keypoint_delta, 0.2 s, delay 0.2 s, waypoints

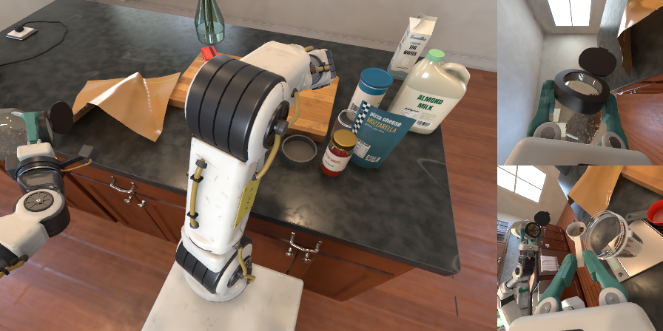R -32 397 476, -88 47 12, 43 64 64, 8. L -421 383 348, -46 -1 89, -24 96 -12, 70. Camera 663, 0 82 58, 100 0 0

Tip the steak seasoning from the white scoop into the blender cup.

R507526497486444514471446476 L501498500496487498504510501
